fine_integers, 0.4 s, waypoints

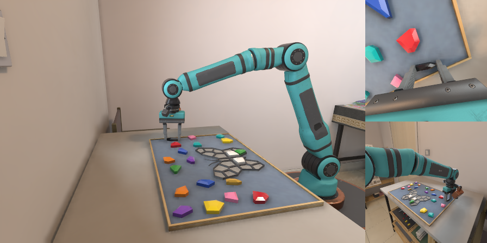R 833 -134 27, 0 0 -100, 93 -36 0, 51. Camera 1084 787 355, -30 -92 -26, -95 31 0
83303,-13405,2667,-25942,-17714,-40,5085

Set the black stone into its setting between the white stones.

83251,-13310,4716,-25849,-17817,-30,4101
